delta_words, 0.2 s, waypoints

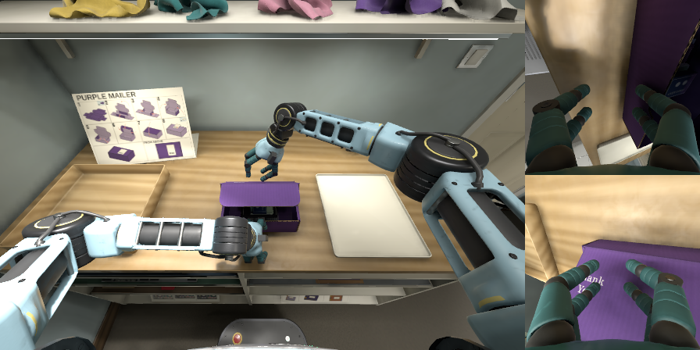R -20 465 420, -42 91 -5, 91 42 1, 34, tips 18 -25 131, 19 26 131, -19 24 131, -19 -26 131. L -11 562 229, 23 91 33, 0 -34 94, 60, tips 18 38 131, 19 -38 131, -19 -38 131, -19 38 131. Base. Head 0 49. Camera 614, 0 75 66, 100 0 0

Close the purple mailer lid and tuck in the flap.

R right 2 down 12 away 4 tipnear 3 ccw 1 tipright 1i500500500m500507501r500500500 L right 0 open 2t500501500m500500500r500500500 E500499
